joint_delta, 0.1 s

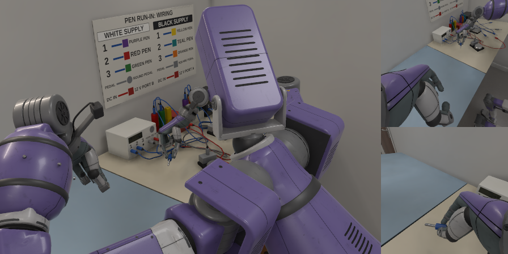R joints 138 66 -104 102 116 -50 11, 529 -193 882, -27 38 -89, 89 44 -8, 2, tips 16 35 124, 16 58 125, 7 45 63, -10 43 56. L joints 142 82 -64 123 128 -94 30, 328 232 1052, -39 -19 -90, -82 52 25, 15, tips 17 -26 107, 17 -68 108, 6 -44 74, -10 -40 66. Torso joints 281. Base. Camera -209 622 1456, 57 -72 -40, -80 -60 -5

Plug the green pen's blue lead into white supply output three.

R556510444554336541683498t501511497i501490497r500501500 L500500500500500500500499t500500500i500500500m500500500r500500500 B500500500
